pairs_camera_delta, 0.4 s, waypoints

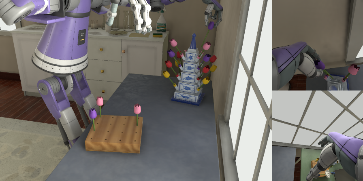R -21 -151 582, -1 92 40, 73 28 -62, 96, tips 15 -12 123, 21 106 124, 4 106 125, -13 107 122. L 376 -332 1292, -17 94 28, -98 -13 -16, 22, tips 15 -28 124, 24 -65 126, 6 -64 125, -10 -40 64. Base. Camera 622, 1 -92 -40

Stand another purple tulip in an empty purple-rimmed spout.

R: position x=-1 y=+1 z=+0 rotation rx=+0.1 ry=-0.4 rz=-0.1 | L: position x=+45 y=+29 z=+73 rotation rx=+0.2 ry=-6.1 rz=-0.1 grip=-2 thumb thumb_x=+0 thumb_y=-1 thumb_z=+0 index index_x=+0 index_y=+1 index_z=+0 middle middle_x=+0 middle_y=+0 middle_z=+0 ring ring_x=+0 ring_y=+0 ring_z=+0 | base forward=+0 left=+0 turn_left=+0.0
